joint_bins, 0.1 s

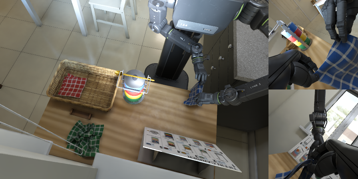R joints -23 2 -63 105 -91 -46 75, 278 132 137, 64 19 -74, 72 20 67, 0, tips 13 35 103, 20 47 104, 5 47 104, -9 36 47, -18 35 43. L joints 100 40 -147 108 -23 17 82, 385 134 121, 0 -4 -100, 11 99 -4, 0, tips 13 -35 103, 19 -48 105, 5 -48 105, -8 -36 47, -19 -35 43. Torso joints 774. Base. Camera 841 -185 1069, -42 -5 -91, -22 97 4

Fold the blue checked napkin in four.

127 131 130 136 133 130 122 1 128 128 128 128 128 128 128 128 128 128 128 128 128 128 128 130 125 130 129 126 128 135 0 128 128 128 128 128 128 128 128 128 128 128 128 128 128 128 128 128 128 128
